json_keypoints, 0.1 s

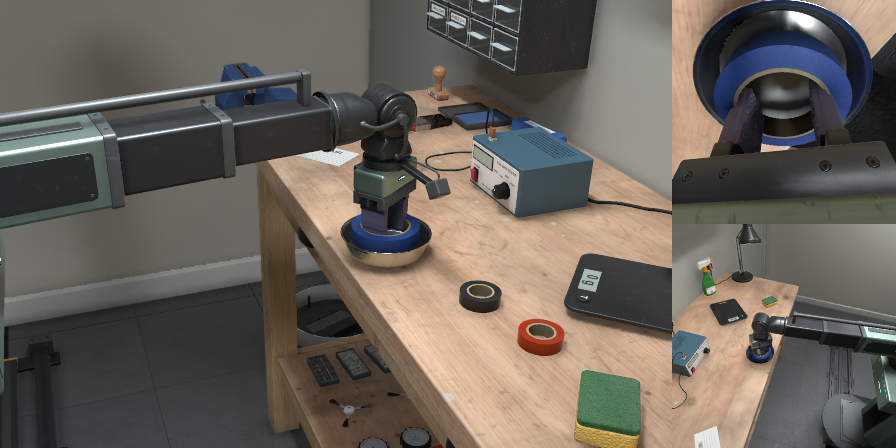R 696 84 48, 0 0 -100, -82 -58 0, 44. Camera 253 -936 610, 30 84 -45, 94 -34 0
{"arm": {"points": [695.1, 84.2, 168.1, 721.7, 102.6, 48.2, 669.6, 65.9, 48.0]}}

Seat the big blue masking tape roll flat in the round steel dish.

{"arm": {"points": [695.3, 84.2, 153.0, 722.8, 103.3, 33.1, 668.7, 65.3, 32.8]}}
